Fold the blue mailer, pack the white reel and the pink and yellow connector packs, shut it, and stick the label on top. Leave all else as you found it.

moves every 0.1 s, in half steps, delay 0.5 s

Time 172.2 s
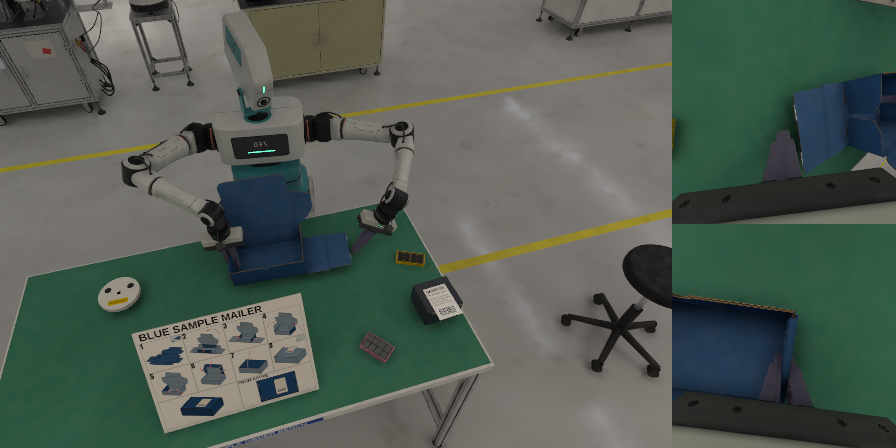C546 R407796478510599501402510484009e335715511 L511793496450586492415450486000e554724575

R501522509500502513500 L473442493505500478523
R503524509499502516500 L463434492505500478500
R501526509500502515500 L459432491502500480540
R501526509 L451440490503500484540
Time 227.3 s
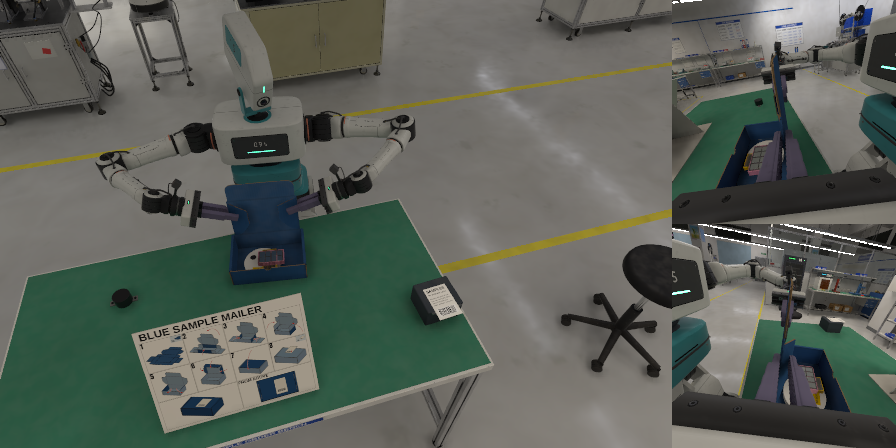C546 R413753500593534514515500401014e295735542 L454753506407534485484500599007e555720580

hold
hold
hold
hold
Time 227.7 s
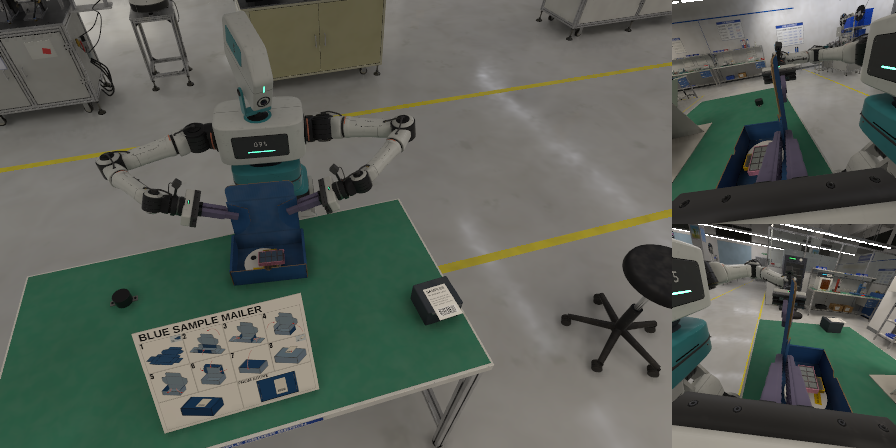C546 R413753500593534514515500401007e295734542 L454753506407534485484500599007e555720580

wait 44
R501500498500500500521
R496500494
R489500488500500500540
R485500487500500500540
R481498488500500500523
R453492489
R426482495499498502505
R430470522498496506500
R453458550495496509506
R478452569493494515500
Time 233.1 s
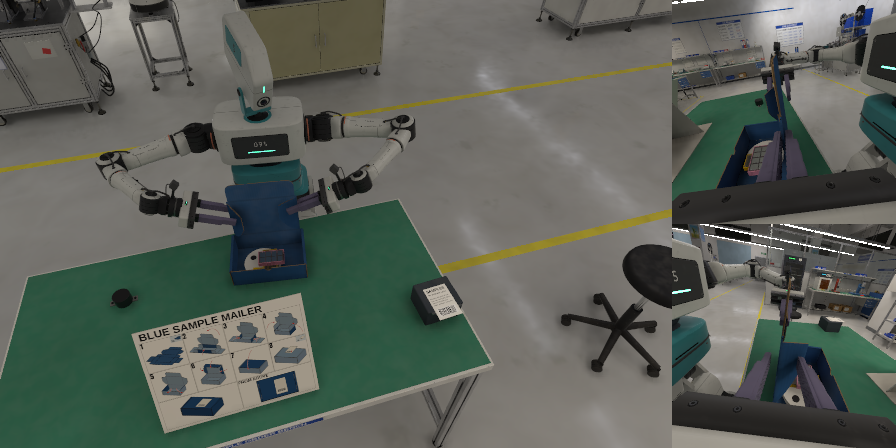C546 R411753498593534514514500401055e295735542 L454753506407534485484500599007e555720580

R498448573493492517506
R521444559493492517500
R542440545493492517506
R556438535493492515500
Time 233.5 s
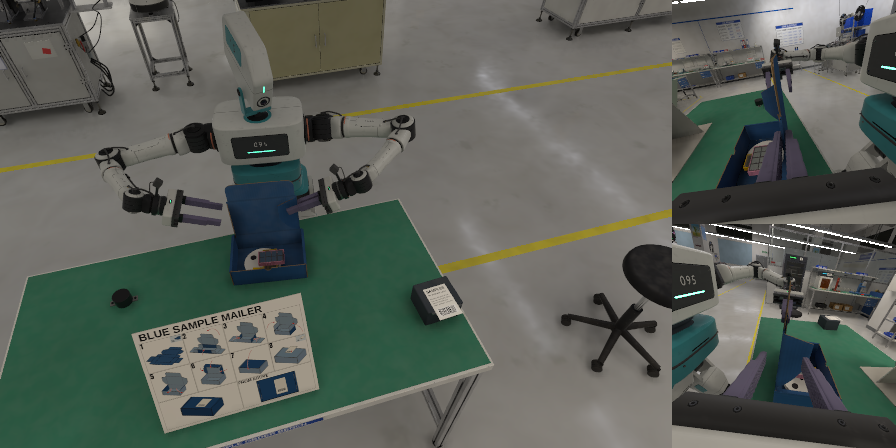C546 R398749498592536514516500401064e292733549 L454753506407534485484500599007e555720580

R564442531494492513500e538460433
R572458525495494509500e544456436
R581474517496498505500
R584488512
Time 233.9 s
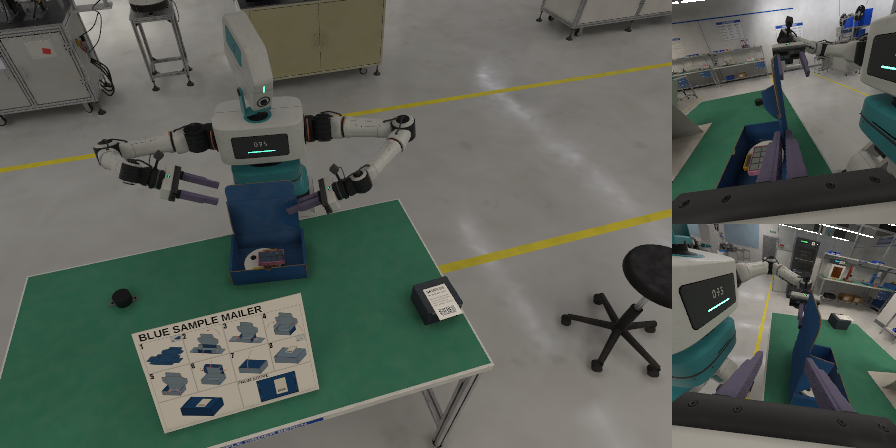C546 R397737513587547516520496402076e290730553 L454753506407534485484500599007e555720580

R583496510501500498503
R571500508
R555500505
R530500503
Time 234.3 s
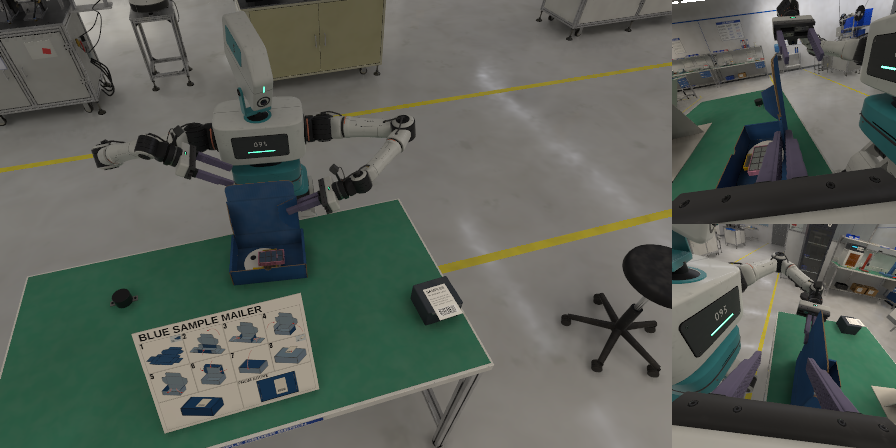C546 R411725519580557517526493404082e298722539 L454753506407534485484500599007e555720580

hold
hold
hold
R501500498
